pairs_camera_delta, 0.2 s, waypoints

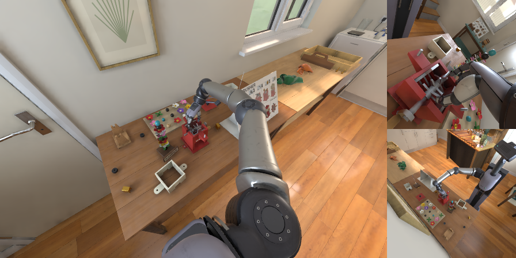R 1 -29 715, 1 68 74, -72 52 -46, 40, tips 12 3 104, 13 74 105, 5 37 61, -8 34 55. Base. Head -35 50. Camera 685, 0 -64 -77

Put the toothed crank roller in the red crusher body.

position x=-1 y=-25 z=-30 rotation rx=-0.1 ry=+0.0 rz=+0.0 grip=-1 thumb thumb_x=+0 thumb_y=+1 thumb_z=+0 index index_x=+0 index_y=+1 index_z=+0 middle middle_x=+0 middle_y=+0 middle_z=+0 ring ring_x=+0 ring_y=+0 ring_z=+1 | base forward=+0 left=+0 turn_left=+0.0
